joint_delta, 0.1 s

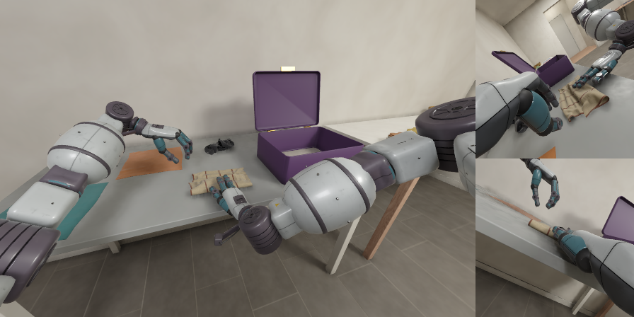R joints -40 135 50 129 3 -72 120, 744 -120 746, 50 8 -86, 87 -2 50, 34, tips 72 128 91, 37 177 119, 6 188 128. L joints 110 15 -37 50 97 -90 -65, 939 25 895, -1 -35 -94, 6 94 -35, 28, tips 21 -34 153, 29 -82 154, 6 -83 155. Torso joints 240. Base. Head -16 28. Camera 277 -25 1215, 85 -24 -47, -28 -96 0

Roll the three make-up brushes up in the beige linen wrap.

R501501500493510511498498t500500500i500499501m500501498 L500499500498500500499501t500500500i500500500m500501500 B500500500
